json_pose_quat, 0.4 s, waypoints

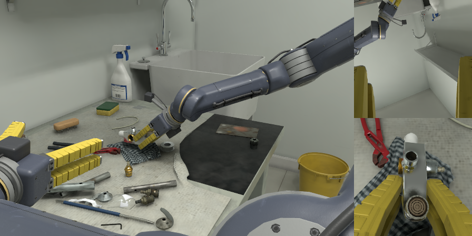R 811 -163 39, 73 -11 -67, -15 -99 0, 28. L 703 296 253, 25 -96 -7, 96 24 13, 110. Camera 311 674 493, 39 -85 -36, -91 -42 1
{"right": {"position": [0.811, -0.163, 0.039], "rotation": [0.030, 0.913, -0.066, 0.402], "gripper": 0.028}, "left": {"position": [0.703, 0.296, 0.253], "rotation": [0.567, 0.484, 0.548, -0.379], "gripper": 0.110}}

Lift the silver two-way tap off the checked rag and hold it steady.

{"right": {"position": [0.797, -0.159, 0.083], "rotation": [0.012, 0.914, -0.102, 0.393], "gripper": 0.018}}
